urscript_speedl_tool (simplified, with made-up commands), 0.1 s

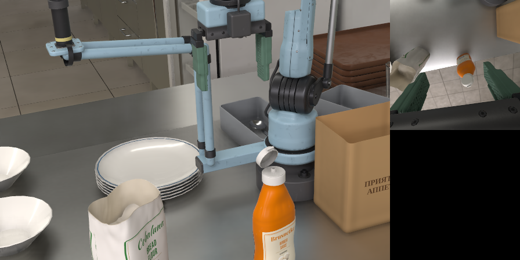R 39 376 982, 0 100 0, 96 0 30, 94. Camera 722, -3 43 90, 100 6 0

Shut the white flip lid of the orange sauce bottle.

speedl(in_tool([-0.050, 0.014, 0.030, 0.00, 0.00, 1.00]), a=5)
rq_move(109)
